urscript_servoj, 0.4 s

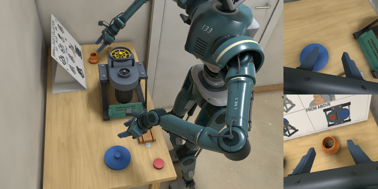R joints 77 72 -122 81 42 -8 -123, 506 -507 105, 66 0 -76, -1 -100 0, 75. L joints 60 64 -91 116 -141 35 39, 467 200 166, 54 -37 -76, -56 -83 1, 55. Torso joints 493. Base. Camera 598 860 1084, -20 -67 -72, -97 22 6
servoj([1.3356, 1.2625, -2.1233, 1.4147, 0.7417, -0.1317, -2.1430]) # right
rq_move(80) # right
servoj([1.0416, 1.1178, -1.5884, 2.0206, -2.4540, 0.6093, 0.6769]) # left
rq_move(127) # left
set_torso([0.493])
set_base([0.000, 0.000, 0.0000])

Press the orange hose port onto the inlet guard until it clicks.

servoj([1.3342, 1.2618, -2.1225, 1.4134, 0.7409, -0.1311, -2.1421]) # right
servoj([0.9293, 1.1080, -1.6277, 1.8118, -2.5561, 0.4017, 0.7080]) # left
set_base([0.000, 0.000, -0.0001])
